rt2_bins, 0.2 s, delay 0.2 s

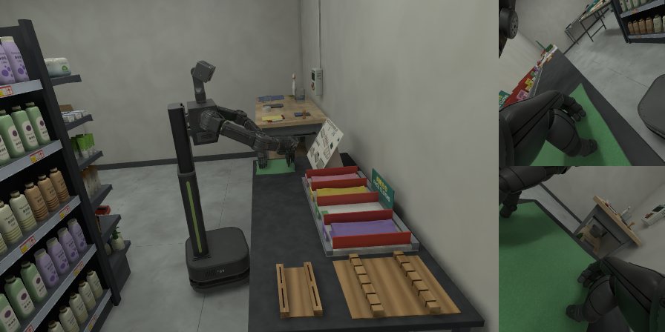R 558 -76 11, 0 3 -100, 25 97 3, 40, tips 13 13 105, 18 65 106, 3 66 105, -11 66 102, -23 68 92. L 379 -31 10, -1 -3 -100, 25 97 -3, 40, tips 12 -13 105, 18 -66 105, 3 -65 105, -10 -66 103, -23 -67 92. Base. Camera -40 -1929 782, 16 92 -37, 97 -21 -10

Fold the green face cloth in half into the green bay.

0 128 128 128 128 128 128 158 128 133 129 128 124 128 128 124 128 128 123 128 128 124 128 128 129 127 128 128 128 157 128 124 128 128 132 128 128 132 128 128 133 128 128 132 128 128 128 128
